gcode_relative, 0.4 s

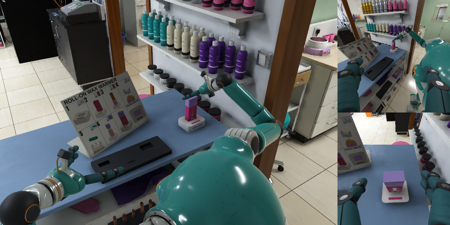R 417 -580 1066, 74 -24 -63, -30 -95 0, 118, tips 0 -68 146, 12 67 147, -12 67 147. L 274 175 1243, 21 -94 -28, -98 -20 -6, 126, tips 0 75 145, 12 -74 147, -12 -74 147. Base. Camera -216 506 1752, 50 -68 -54, -81 -59 -1

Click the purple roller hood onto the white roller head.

T1 G91 G1 X-14.0 Y4.8 Z22.7 A0.0 B0.0 C0.0 S120.3
T1 M100 (thumb) 0.0 -1.2 -0.6
